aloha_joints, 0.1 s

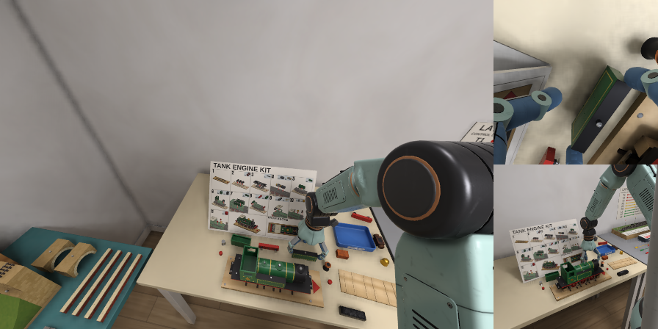R joints -8 29 113 -4 30 -164, 429 56 42, 0 -2 -100, -100 8 0, 76, tips 0 -23 147, 51 27 148, -51 27 147. Torso joints 256. Base. Camera 58 224 716, 77 12 -63, 16 -99 0
[-0.133, 0.500, 1.967, -0.077, 0.523, -2.865, 0.54, 0.000, -0.023, 0.147, 0.051, 0.027, 0.148, -0.051, 0.027, 0.147, 0.256, 0.000, 0.000, 0.000]

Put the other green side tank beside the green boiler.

[-0.136, 0.490, 1.970, -0.077, 0.531, -2.841, 0.43, 0.000, -0.023, 0.147, 0.043, 0.026, 0.148, -0.044, 0.026, 0.148, 0.256, 0.000, 0.000, 0.000]
